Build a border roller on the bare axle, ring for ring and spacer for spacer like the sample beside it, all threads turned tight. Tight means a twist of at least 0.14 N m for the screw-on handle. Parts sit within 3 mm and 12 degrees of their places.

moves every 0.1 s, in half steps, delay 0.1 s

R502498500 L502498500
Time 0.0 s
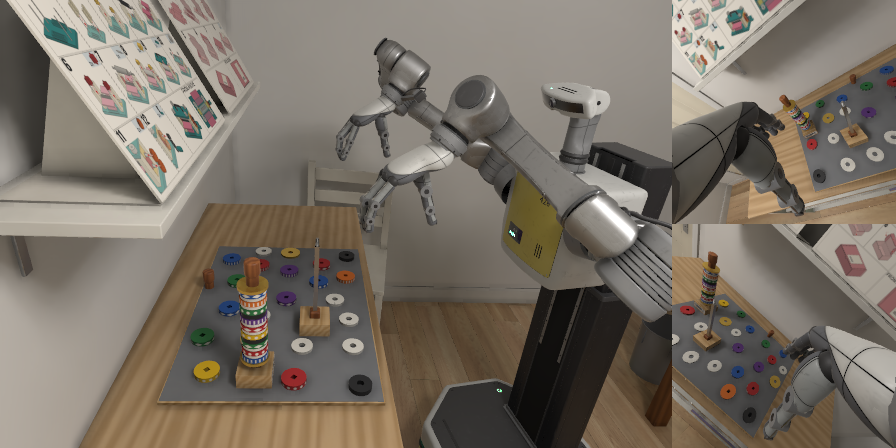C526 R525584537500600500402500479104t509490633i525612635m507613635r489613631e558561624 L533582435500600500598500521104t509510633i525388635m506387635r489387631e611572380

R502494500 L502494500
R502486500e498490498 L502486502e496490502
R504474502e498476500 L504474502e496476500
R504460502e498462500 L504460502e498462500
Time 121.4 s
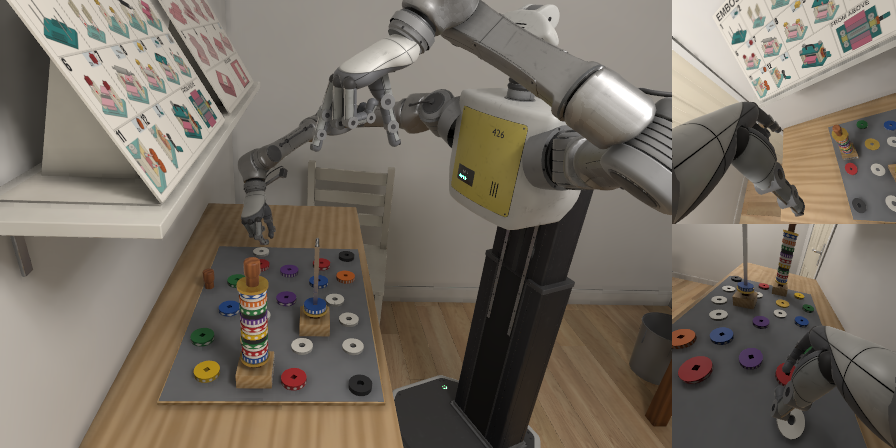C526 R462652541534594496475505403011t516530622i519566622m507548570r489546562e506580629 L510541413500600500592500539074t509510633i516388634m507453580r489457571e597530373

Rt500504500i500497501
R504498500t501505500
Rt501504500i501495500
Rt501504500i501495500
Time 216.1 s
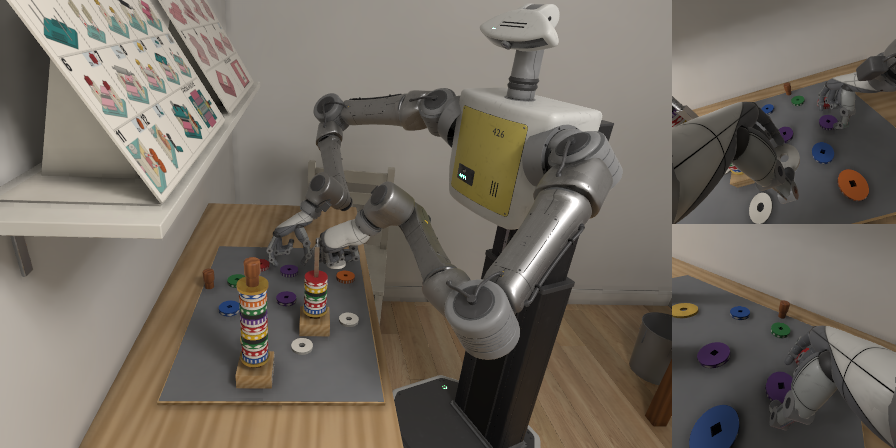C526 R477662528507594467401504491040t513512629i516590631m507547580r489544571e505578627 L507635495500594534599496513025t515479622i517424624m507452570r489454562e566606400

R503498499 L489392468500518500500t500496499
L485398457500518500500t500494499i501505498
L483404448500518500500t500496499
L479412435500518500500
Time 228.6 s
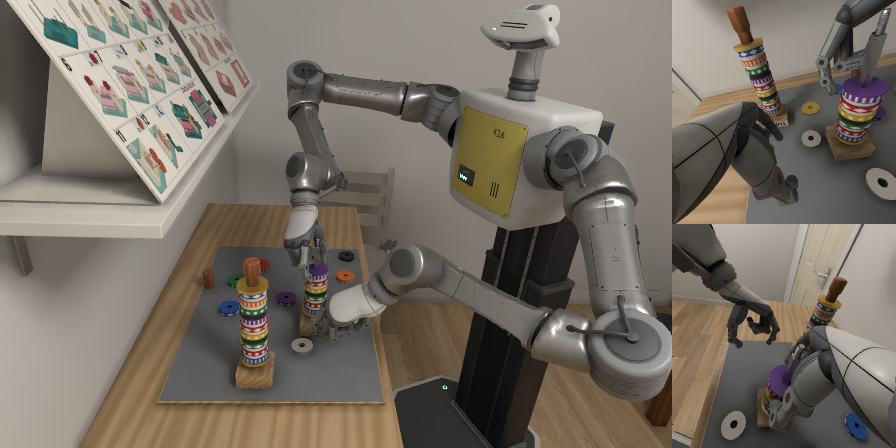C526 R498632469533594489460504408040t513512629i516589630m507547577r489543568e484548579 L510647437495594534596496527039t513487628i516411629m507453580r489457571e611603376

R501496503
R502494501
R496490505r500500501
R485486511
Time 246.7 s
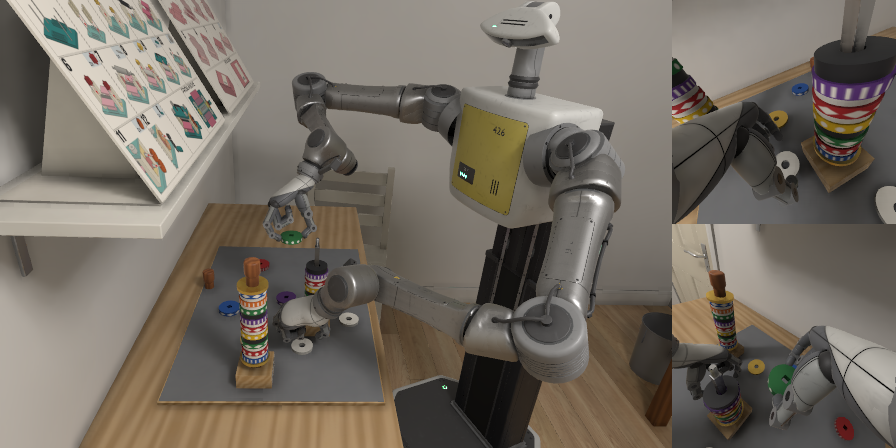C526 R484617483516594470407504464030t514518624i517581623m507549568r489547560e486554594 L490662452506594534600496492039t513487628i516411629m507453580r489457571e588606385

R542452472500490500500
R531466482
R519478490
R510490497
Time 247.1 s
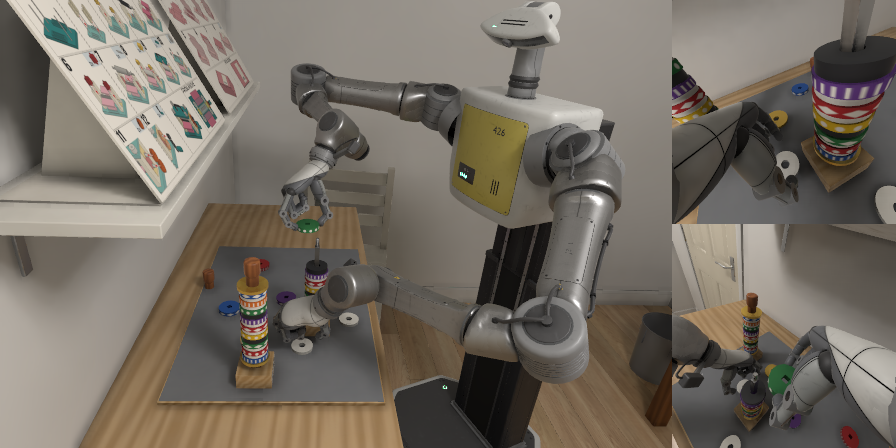C526 R492608478517594471409504458030t514518624i517581624m507549568r489547560e485549590 L490662452506594534600496492039t513487628i516411629m507453580r489457571e588606385

R504496500
hold
hold
R510498485
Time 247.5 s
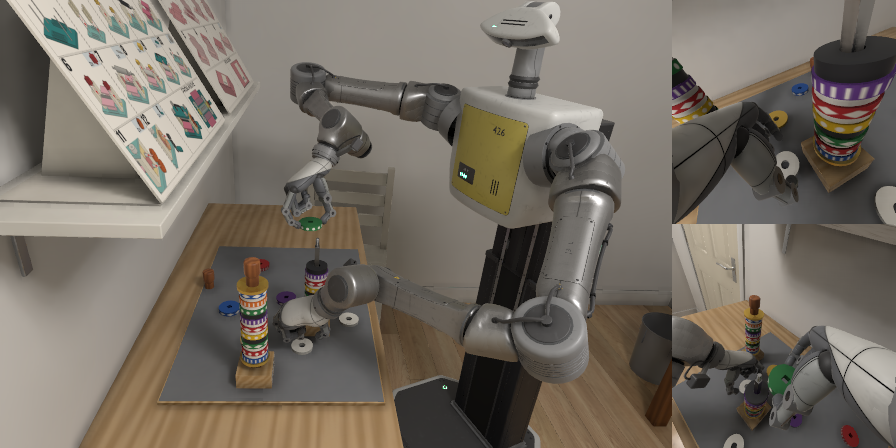C526 R493607477518594471409504458030t514518624i517581624m507549568r489547560e485549589 L490662452506594534600496492039t513487628i516411629m507453580r489457571e588606385

R517500470
R521500459501502503500e490502446
R520502461e493500443
R518500471501502503500
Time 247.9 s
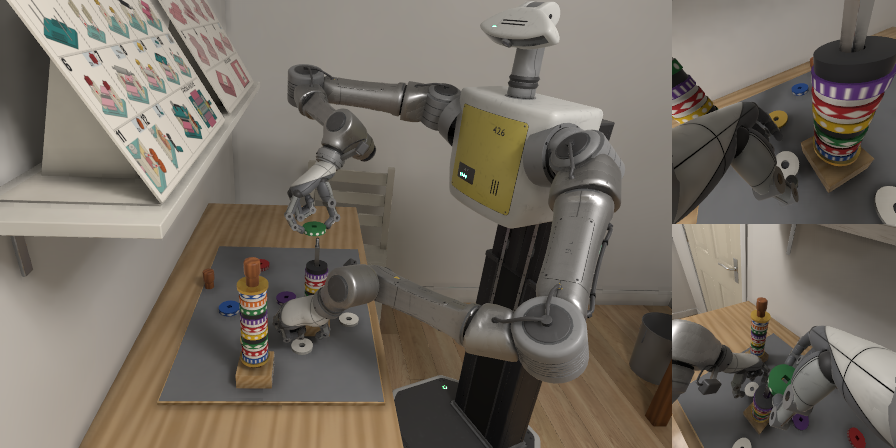C526 R496608470517594471409503459030t514518624i517581623m507549568r489547560e484550580 L490662452506594534600496492039t513487628i516411629m507453580r489457571e588606385

R512502486
R506508496
R502516501
R501522503
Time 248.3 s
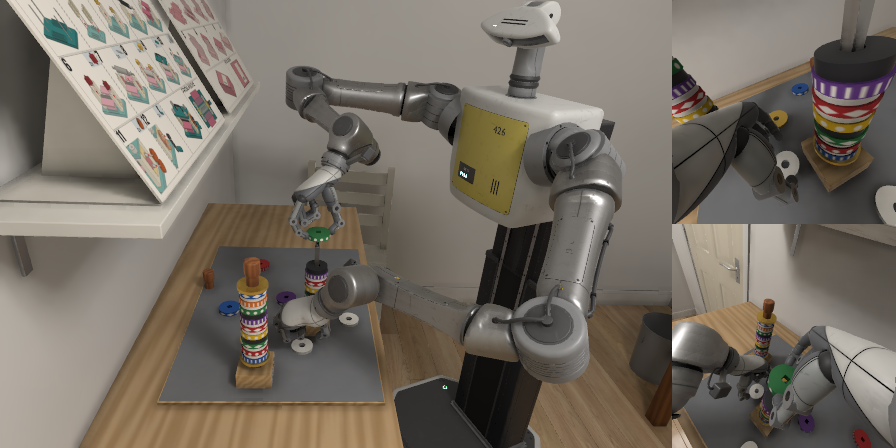C526 R497610468516595472409503459030t514518624i517581623m507549568r489547560e483551576 L490662452506594534600496492039t513487628i516411629m507453580r489457571e588606385

R502522501t500511498i501490498
R502520501
R502520501
R504522502t501511498
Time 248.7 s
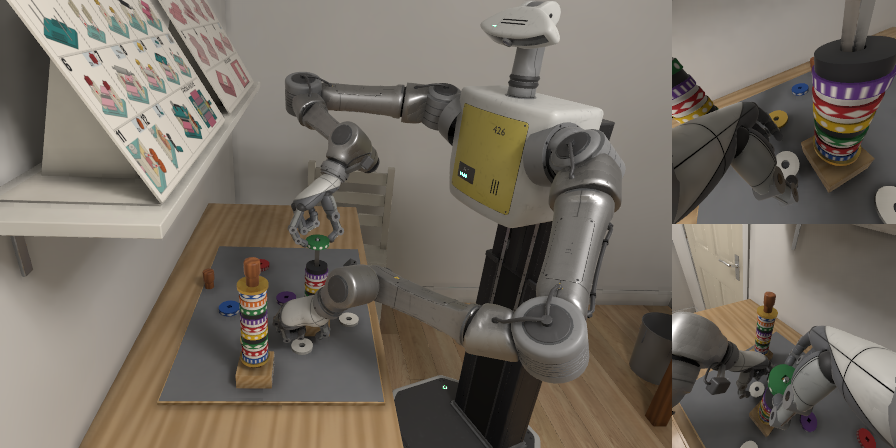C526 R497614467516595472409503459030t514519623i516581624m507549568r489547560e483555576 L490662452506594534600496492039t513487628i516411629m507453580r489457571e588606385

R504528502t500511498
R501538503498500499500t500510498e500530500
R501546503t500510499e501538503
R502540501t500510499e501536503
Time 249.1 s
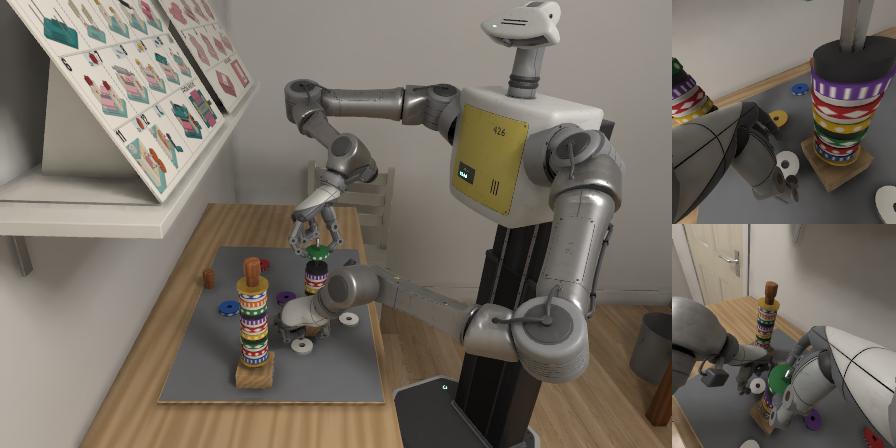C526 R497622468516594471409503459030t514519623i516581624m507549568r489547560e483561576 L490662452506594534600496492039t513487628i516411629m507453580r489457571e588606385

R504528502t500510498e502526496
R504514502t501511498e501514498
Rt500511498e500504500
Rt500510498
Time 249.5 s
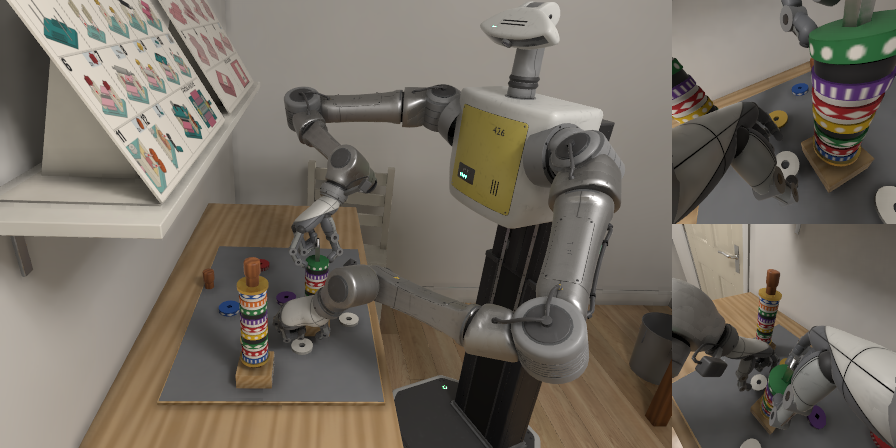C526 R497626468516594471409503459030t514519623i516581624m507549568r489547560e483565576 L490662452506594534600496492039t513487628i516411629m507453580r489457571e588606385

R502498501t500510498
Rt500508499i501492499 L502502501t500499498i500502498
Rt500503500i500497500 L503516499t501495495i500505495
R502496501t500500501i500501500 L503530499i500505495
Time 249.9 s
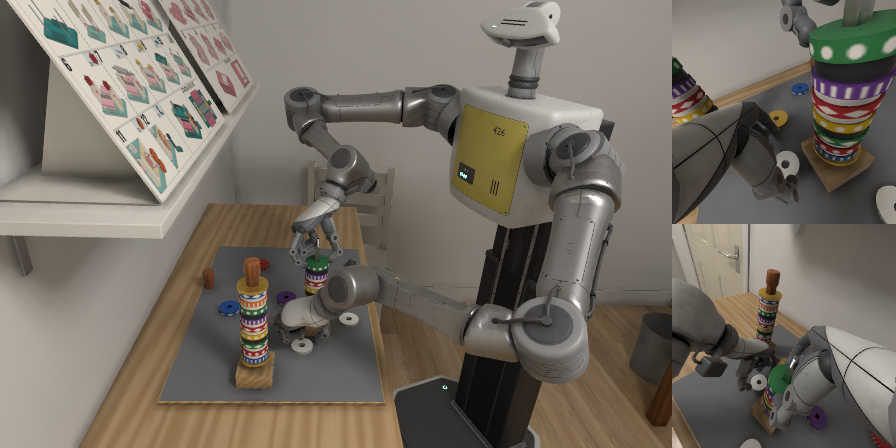C526 R497626468516594471409503459031t514518623i516582624m507549568r489547560e483565576 L490664452506594534600496492036t513485626i516414627m507453580r489457571e588606386

R502494501t500499501 L503532499t501496496i500505496
R500492504t500499501 L503524499498498499500i501505499
R496492516t500499502i500501500 L502514501i500505500
R490496530t499496504i500503502 L501508503500500500500t500498500i500505500
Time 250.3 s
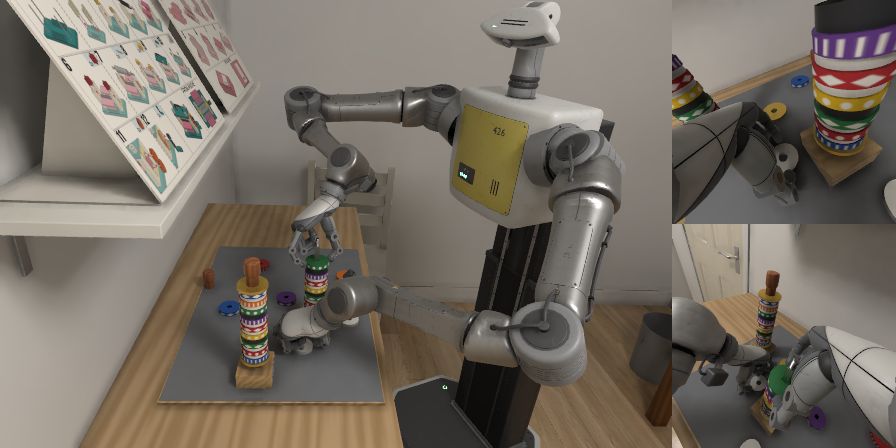C526 R497625468516594471409503459033t514517625i516583624m507549568r489547560e483564577 L490669451507594534600496493029t514482622i517420624m507453580r489457571e589609387

R486508550498496499500t498492506i500508507m500499504r500499503e508500555 Lt500497500i500500499
R485524563498490499500t499494504m500498507r500499506e513506574 L503502503t501496500i500499500
R487542575500482500500i500503504m500498508e519512590 Lt500498500i501503499
R493556581500474500500m500499508r500499506e526514595 Lt500497500i501507499m500500498r500499498
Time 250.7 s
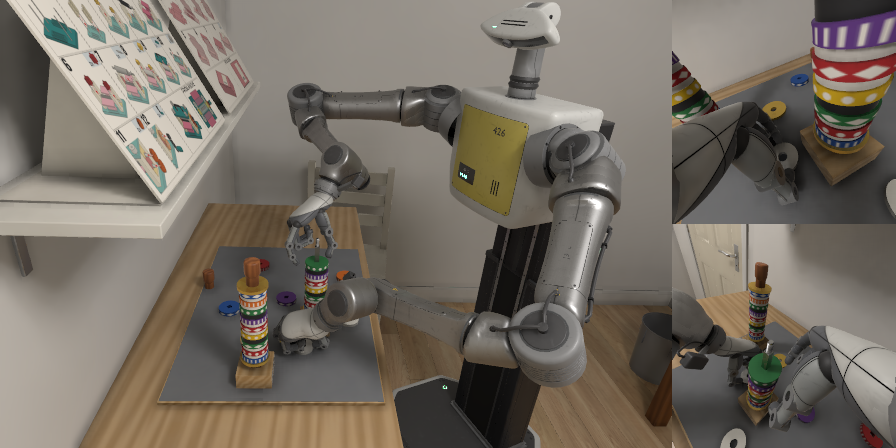C526 R494630480518594472412503453043t512510630i516591631m507547574r489546565e486565592 L491670451506594534600496493026t515479622i517421623m507453580r489457571e589610387

R505562584501470498500t500502499i500499500r500498505 L501498503t500497500m500500497r500500497
R519564581499468497500r500498504 Lt500496499m500500496r500500497
R533560578498468499500t500501499m500501502 L502496501t500496499m500500497r500500497
R544556576500470500500r500500501 L504496500t500495499m500500497
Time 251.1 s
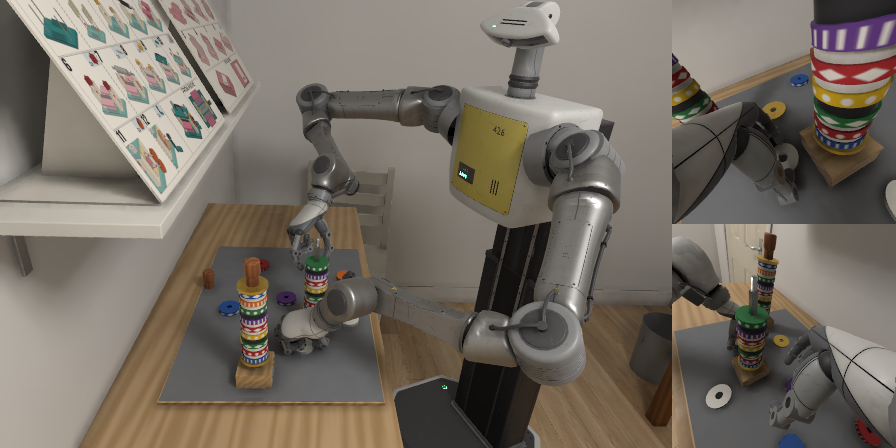C526 R497643497525594476424503435040t513512630i516590631m507547579r489543570e493569611 L490670452507594534600496493026t515480622i517423623m507453576r489456568e588609387

R554552574501474498500 L503494499t500495499r500499498
R559550572501480498500e535516553 L503492499
R558548569501486498500e536518554 L502490501t500494499i500506499m500500499r500499498
R558544565501492498500e538522550 L502488501t501493499i501507499m500500498
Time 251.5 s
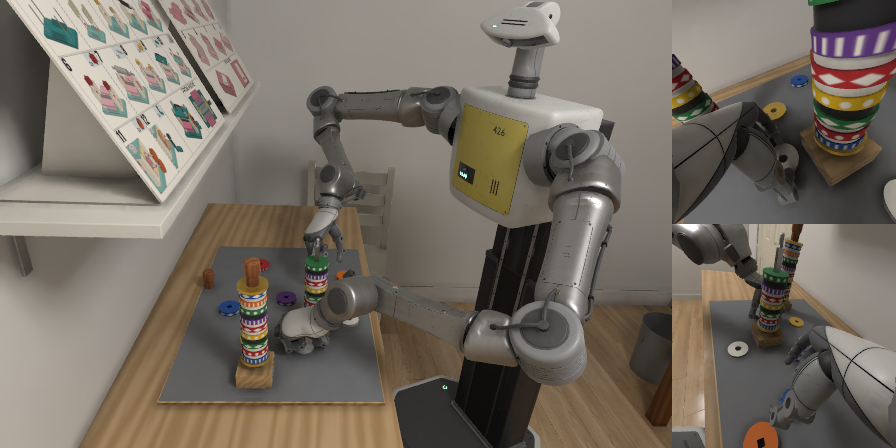C526 R508654513528594481435504424041t513512629i516590631m507547580r489544571e501572623 L491668452507594534600496493025t515480622i517424623m507453574r489455565e589609387

R549540555e536526543 L503478499t500492499m500499497r500499498
R539534542500498500500e528522531 L503464497500502500500t500490499i501508498r500499498
R524526525 L505446493500506500500t500494499i500505499m500499497r500499497
R514518512 L506430491500510500500t500495499i500504499
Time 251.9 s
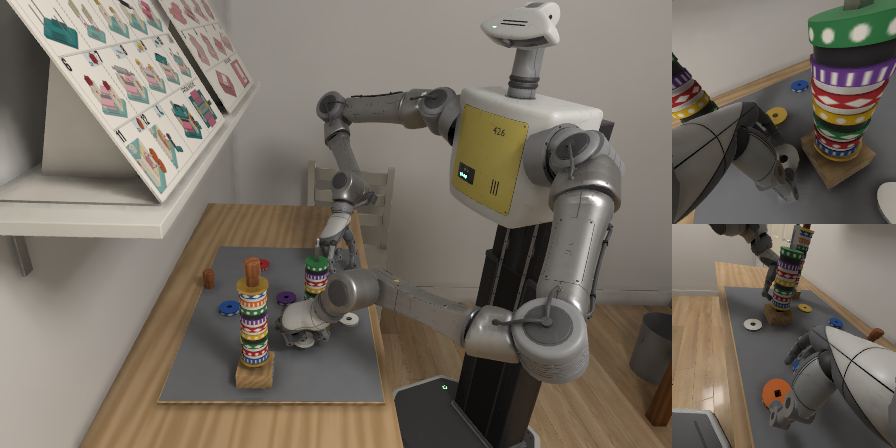C526 R516661522528594481437504423041t513512629i516590631m507547580r489544571e508577631 L491662451507594534600496491025t515479623i517424623m507452571r489454563e588605384

L508412490500514500500m500500499r500500499
R504502502 L510400491500518500500t500495499
L508392497500520500500t500495499
L507390505501522498500t500494499i501506498e478412480
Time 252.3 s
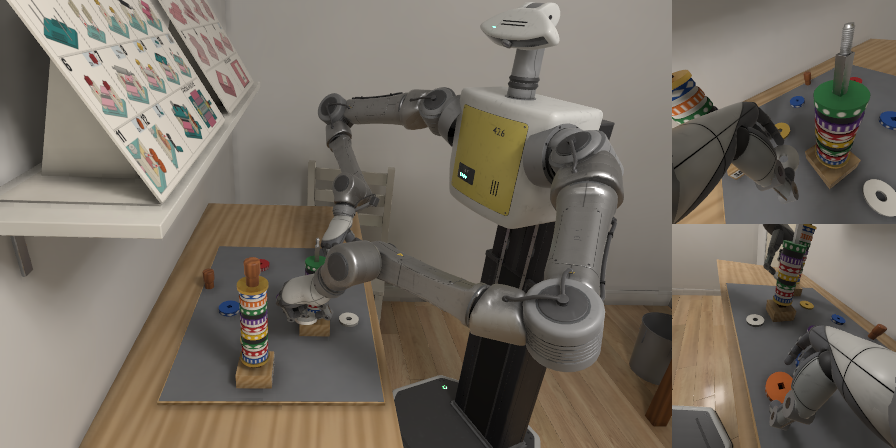C526 R517663523529594481437504423041t513512629i516590631m507547580r489544571e508578632 L492642450510594532598496480025t515479622i517425624m507452569r489454562e586590379

L505392515501522498500t500493499i501507498m500500499r500500499e472416489
L503394525501522498500t500492499i501508498e469424496
L500400532500520500500t500491498i501509497r500499499
L500406537500518500500t501490498
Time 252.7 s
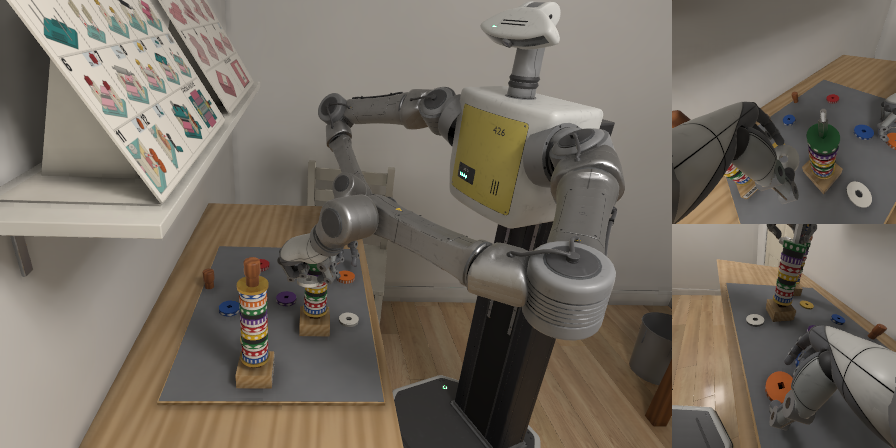C526 R517663523529594481437504423041t513512629i516590631m507547580r489544571e508578631 L493621454515594530594496465025t515479623i517425624m507452569r489454561e581575377

L501422535501512498500t500491498i501508497m500500499
L502438531501508498500t501494499i501505499
L504458521t500496499i500504499m500500501
L504472512r500501501
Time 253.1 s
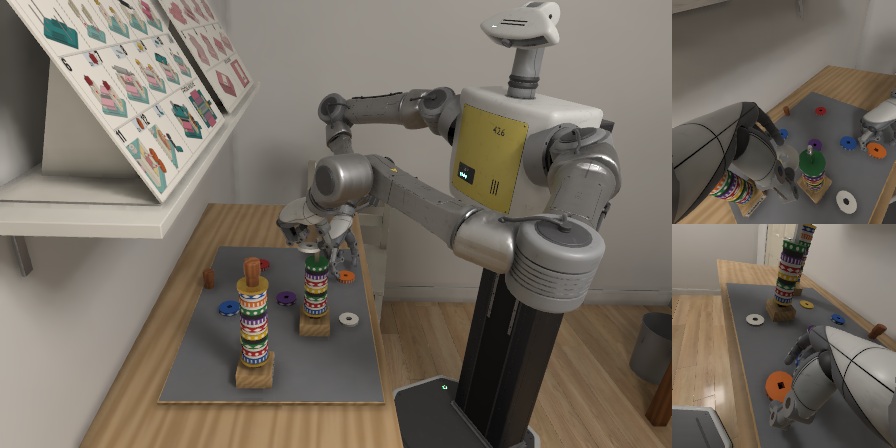C526 R517663523529594481437504423041t513512629i516590631m507547580r489544571e508578631 L493608460518594529591495459025t515479622i517425624m507452568r489453560e576568379

L502486505t500496499m500500502
Lt500496499i501504498r500501502
hold
hold
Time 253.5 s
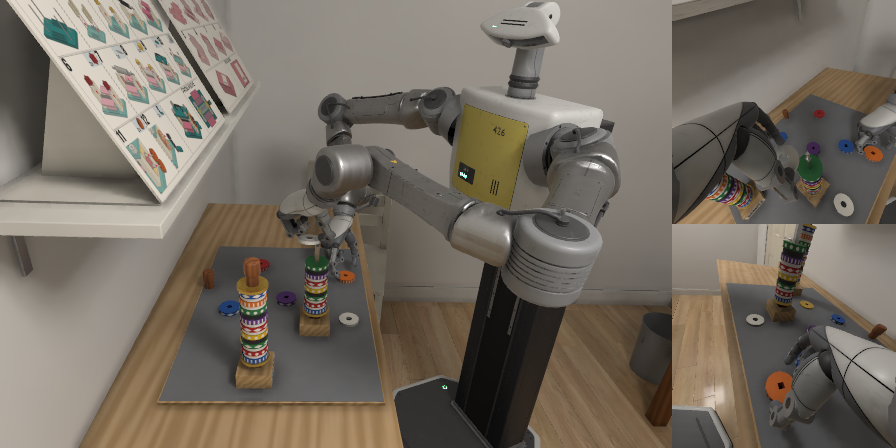C526 R517663523529594481437504423041t513512629i516590631m507547580r489544571e508578631 L493606461518594530591495459025t515479622i517425623m507452570r489454562e575567379

hold
hold
L505498498
hold
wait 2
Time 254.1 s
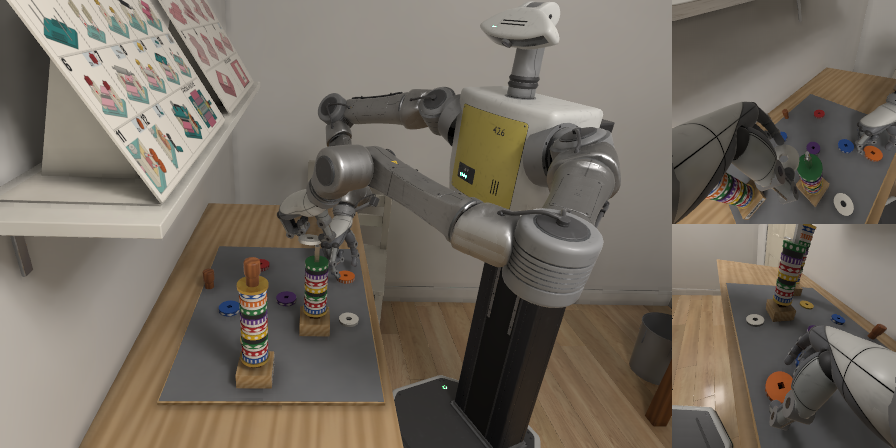C526 R517663523529594481437504423041t513512629i516590631m507547580r489544571e508578631 L493606461518594530591495459025t515479622i518425623m507452570r489454563e575567379

L508500512507500499500
L515502526514500497500
L519504532519500497500
R503498499 L519504532519500497500
L515502526514500497500
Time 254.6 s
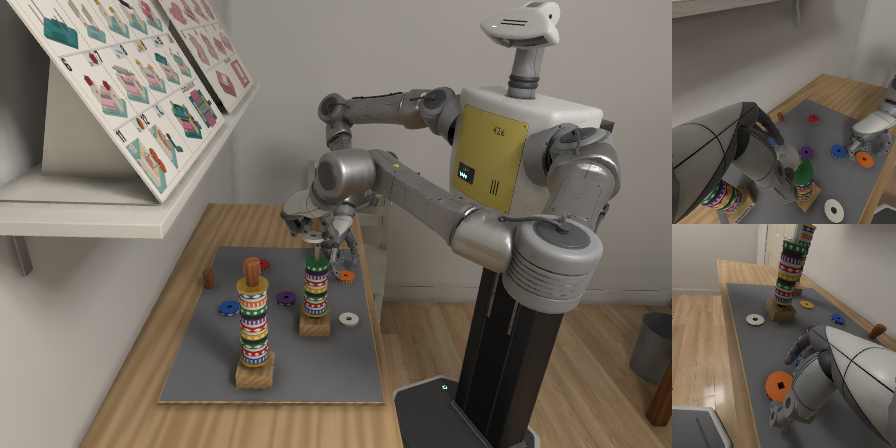C526 R517663523529594481437504423041t513512629i516590631m507547580r489544571e508578631 L495607466520590539591497459025t515479622i518425623m507452570r489454563e576571379

L511502515509500499500
L506508507504500500500
L504516502
L502520501
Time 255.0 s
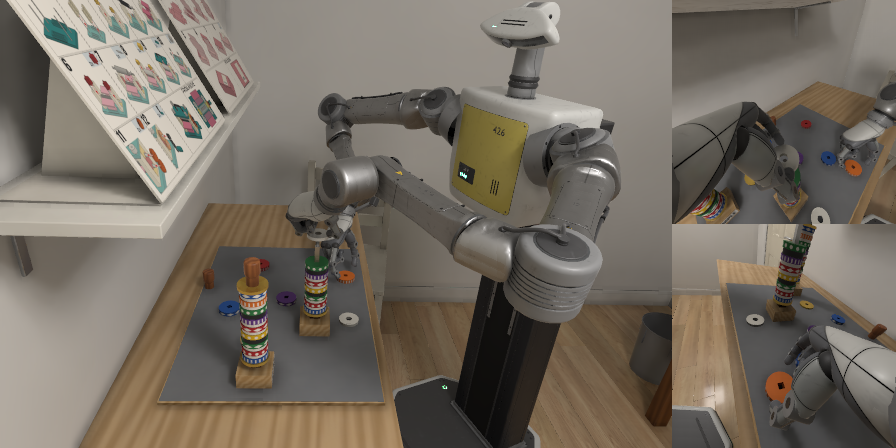C526 R517663523529594481437504423041t513512629i516590631m507547580r489544571e508578631 L497608470521588544591499459025t515479622i518425623m507452570r489454563e577574379

L503520499
L503518499
L503518499
L504520500
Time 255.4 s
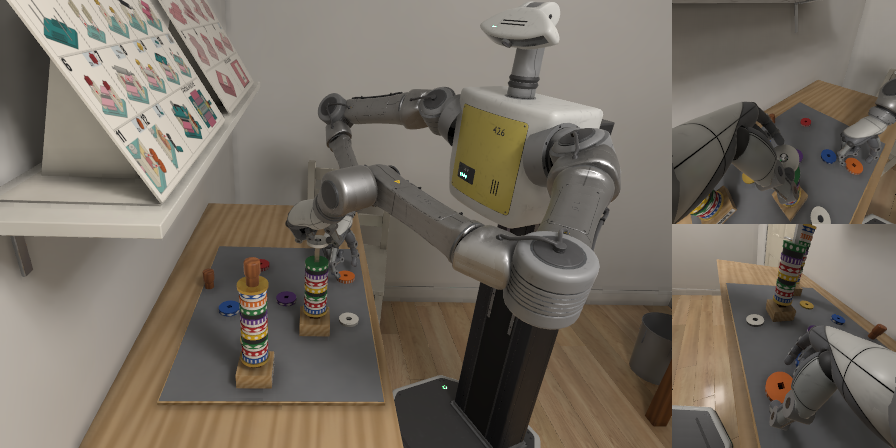C526 R517663523529594481437504423041t513512629i516590631m507547580r489544571e508578631 L497612470521587544591499459025t515479622i518425623m507452570r489454563e577577379

L504522500
L503530499
L503536499
L502532501
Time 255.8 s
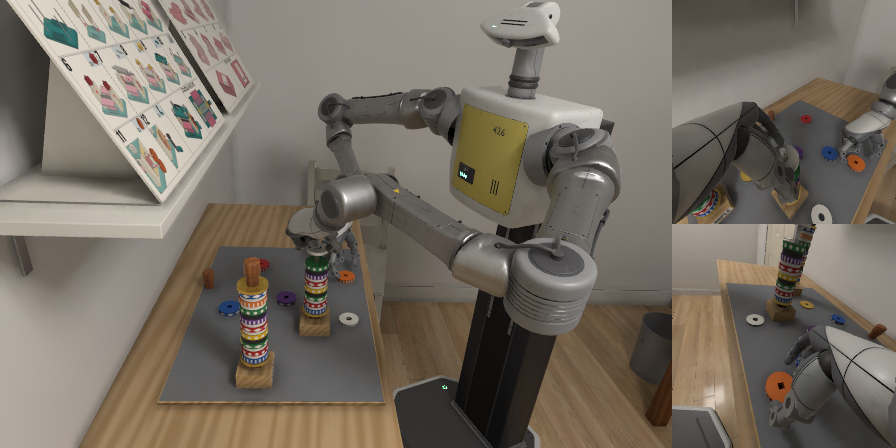C526 R517663523529594481437504423041t513512629i516590631m507547580r489544571e508578631 L497618469521588544591499459025t515479622i518424623m507452570r489454563e578580380

L504524502
L503512499
hold
L503498499
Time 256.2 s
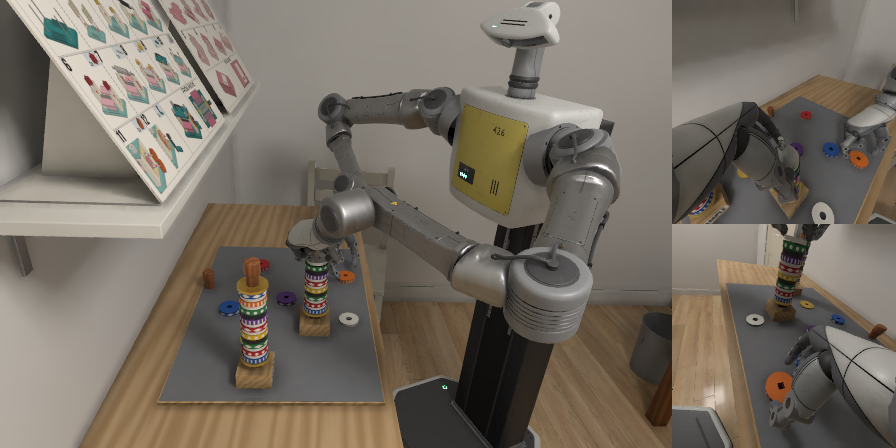C526 R517663523529594481437504423041t513512629i516590631m507547580r489544571e508578631 L497623470521588544591499459025t515479622i518424623m507452570r489454563e578583380

hold
R503502499t500502498i500498498 Lt501497499i500503499
R503516499500502500500t501505495i500495495 Lt500499500i500501500
R502530501 Lt500501500i500499500
R504530502t501504496i500496495 L503494499
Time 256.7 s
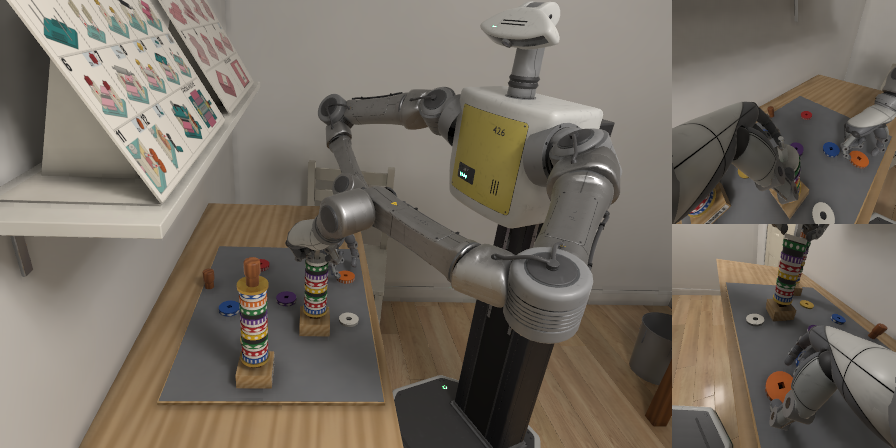C526 R517665522529594481436504423035t514515626i516586628m507547580r489544571e509581631 L497623469521588544591499459025t515479622i517424623m507452570r489454563e578583380

R504522502t500503497i500496497 L503490499t500502500i500499500
R504514500i500495498 L499488487500498500500t499504502i499494500m500501504r500501503e500484496
R503508499i500501500 L494488472499494502500t499507505i499491503m500501506r500501505
Rt499501504i500497500m500500499 L495492453497486501500t498509507i499489506m500501508r500501506
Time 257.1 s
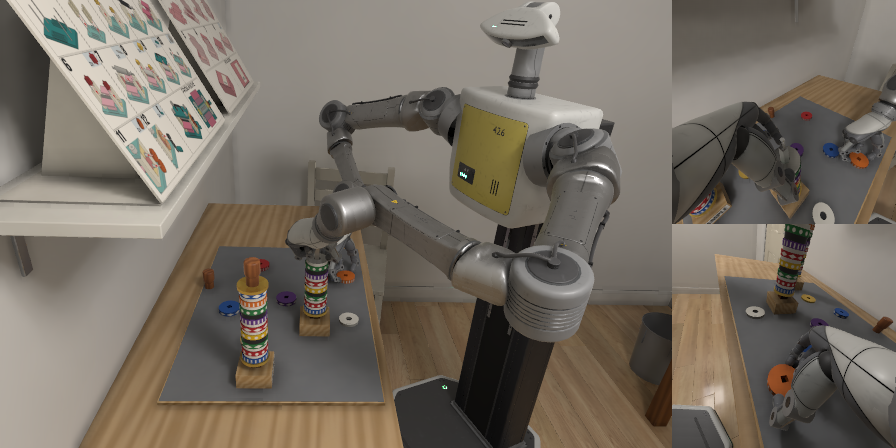C526 R517669523529594481436504423031t514518622i516582624m507547580r489544571e509584631 L496621468520588544592499460029t514482623i517420624m507453572r489455564e579580379

Rt500506503i501494499m500500497r500500497 L501502440496478500500m500500506r500501505
Rt500510502i501490498m500500496 L515518431493472501500t500501501r500501504
Rt500510500r500500497 L528534425493468501500m500500502
R503500499t501511497i502489497m500500497r500500497 L540546423493466501500
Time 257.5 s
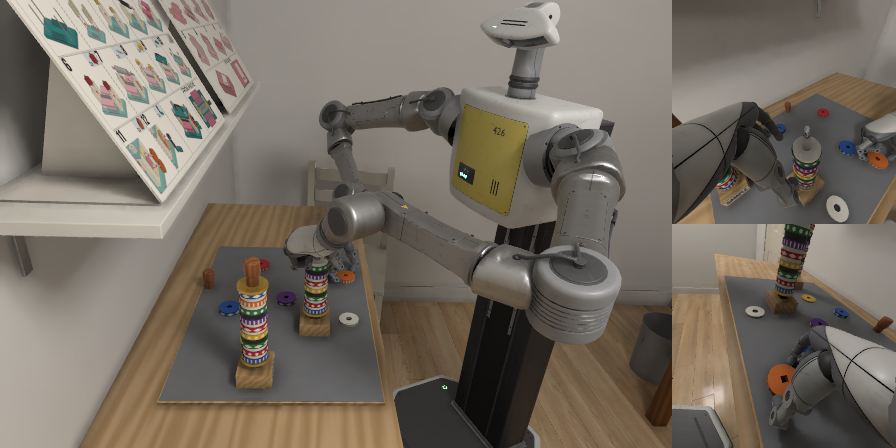C526 R517669523529594481436504423030t514518625i516581624m507547577r489544568e509583631 L497623455512589543597498475040t513488629i516411629m507453579r489456571e590581374

R501496498t501511497m500500497r500500497 L545554426492466499500
R500484496t501511496m500500497r500500497 L548558429492466499500
R495470491t500511497m500500497r500501497 L549560432492466499500
R484456481500498500500t501510498m500500497r500501497 L551558434492466499500
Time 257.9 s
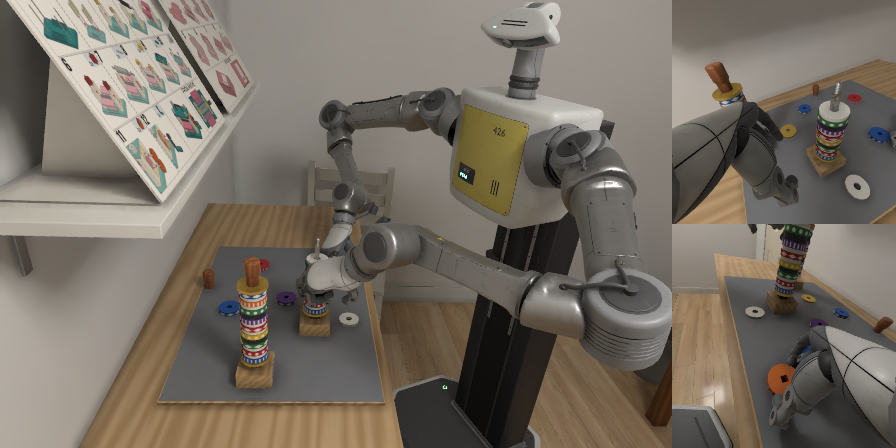C526 R516667522529594481436504423029t514519624i517581624m507548573r489544565e508582631 L505635439502592540600497500039t513487628i516411629m507453580r489457571e607588370

R474446468 L548554440493468497500
R462436454500496500500t501510499m500500497r500501498e455444456 L540544449494474498500
R455430447500496500500e451434445 L528532464494480498500
R452426444500496500500 L517518479496486498500
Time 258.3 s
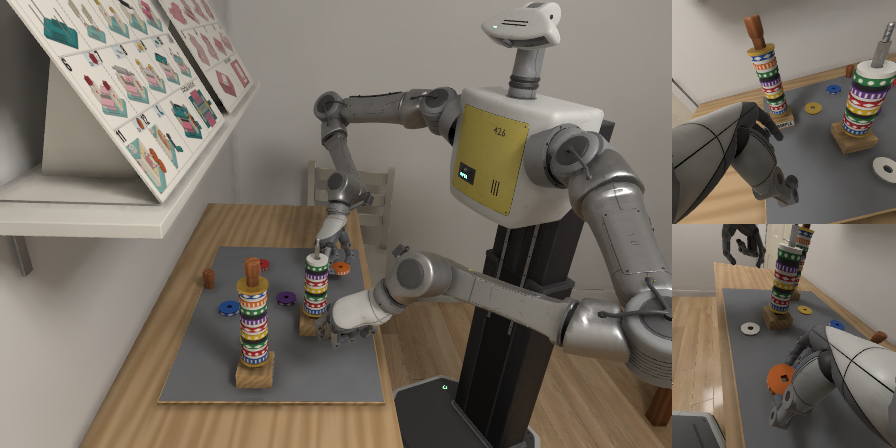C526 R510656515529594482438504422029t514518624i517581624m507548570r489545562e500571623 L514645427496593536598496521039t513487628i516411629m507453580r489457571e619593370

R454424442500496500500t501511498m500501498r500501499 L510508491498490499500
R456422443500496500500
R458420444499496502500
R461418441499496502500
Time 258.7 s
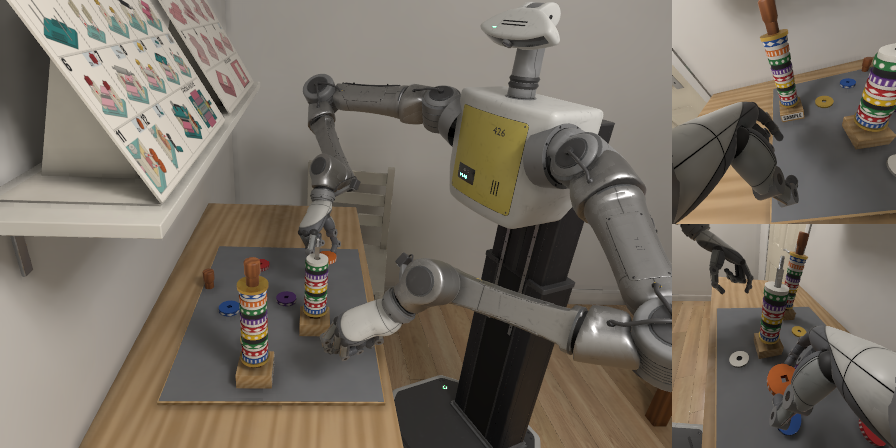C526 R500640503530594483440505420030t514519623i517581624m507549568r489546561e493556612 L515647425494594534596496527039t513487628i516411629m507453580r489457571e621594371

R466418441499496502500
R470418440e483414435
R473420439502496501500e487412430
R476422436e492420430 L502498501
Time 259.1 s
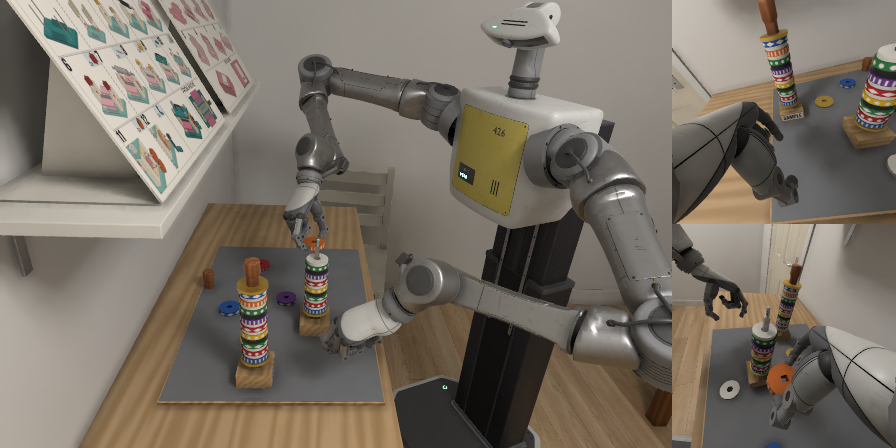C526 R493624490530594483442504419030t514519623i517581624m507549568r489546561e490539600 L515647425494594534596496527039t513487628i516411629m507453580r489457571e621594371

R483428437499496502500
R488440443
R493454454499498502500
R496470468
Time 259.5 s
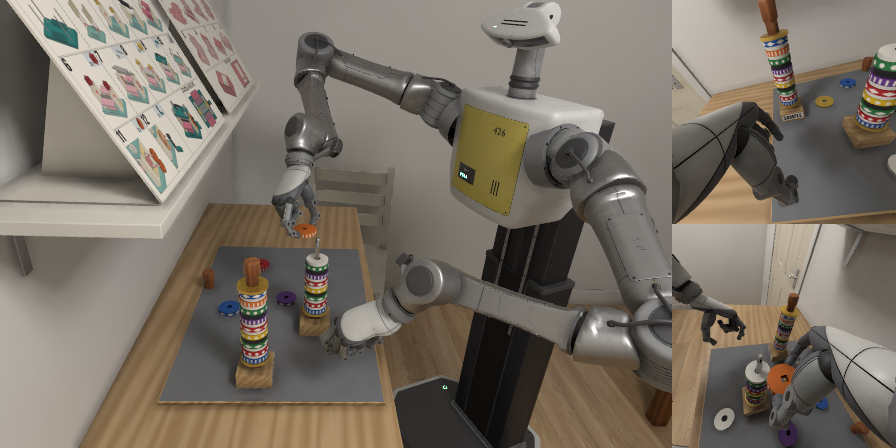C526 R489610477530594484444504417030t514519623i517581624m507549568r489546561e489528588 L515647425494594534596496527039t513487628i516411629m507453580r489457571e621594371

R499482480
R501492492
hold
hold
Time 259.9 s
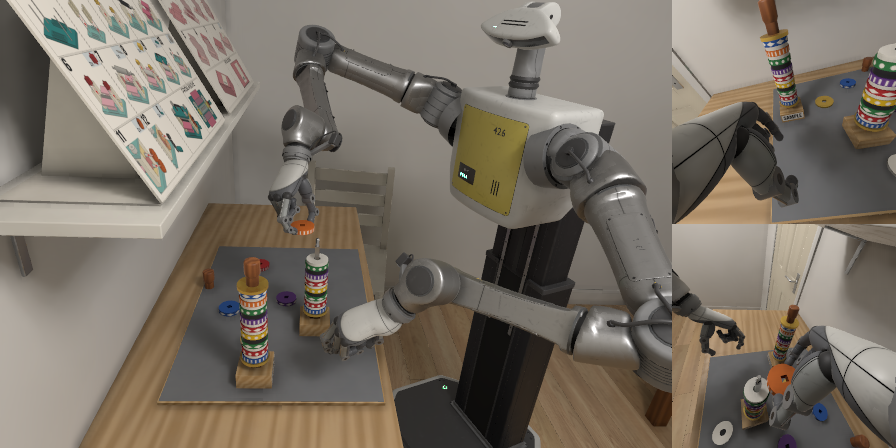C526 R489607473530594484444504417030t514519623i517581624m507549568r489546561e489526585 L515647425494594534596496527039t513487628i516411629m507453580r489457571e621594371

hold
hold
hold
R503500503 L500498504
R502500505501498498500i501490498
